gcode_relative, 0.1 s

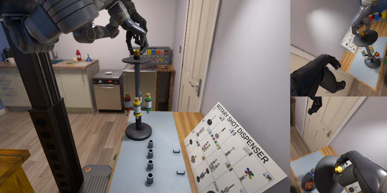R 420 -35 474, -1 0 -100, 92 39 -1, 23, tips 16 29 124, 24 66 125, 7 67 125, -10 42 57, -22 42 51. L 409 216 532, 0 0 -100, -82 57 0, 44, tips 15 -17 124, 23 -76 125, 7 -76 125, -10 -40 66, -22 -39 60. Base. Camera 485 -735 565, -3 91 -42, 100 3 0

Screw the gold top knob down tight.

T1 G91 G1 X0.8 Y-0.4 Z-0.1 A-0.1 B-0.1 C-11.3 S8.4
T2 G91 G1 X0.0 Y0.0 Z0.0 A0.0 B0.0 C0.0 S44.0
